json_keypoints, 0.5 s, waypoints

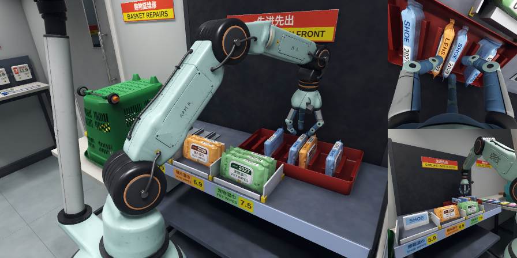R 543 -169 146, 0 3 -100, 9 100 3, 42, tips 0 -29 147, 24 15 146, -25 14 146. Base. Camera -287 -429 556, 66 62 -43, 65 -75 -8
{"arm": {"points": [543.0, -172.7, 266.0, 540.6, -199.7, 145.1, 546.2, -138.3, 147.0], "thumb": [0.0, -29.2, 146.8], "index": [24.4, 14.6, 146.4], "middle": [-25.2, 14.2, 146.3]}, "base": [0.0, 0.0, 0.000]}

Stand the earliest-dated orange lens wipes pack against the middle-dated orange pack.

{"arm": {"points": [559.9, -196.3, 250.7, 561.1, -227.7, 130.8, 558.8, -165.5, 130.6], "thumb": [0.0, -29.4, 146.9], "index": [25.2, 14.7, 146.6], "middle": [-25.7, 14.8, 146.5]}, "base": [-0.2, 0.1, 0.000]}
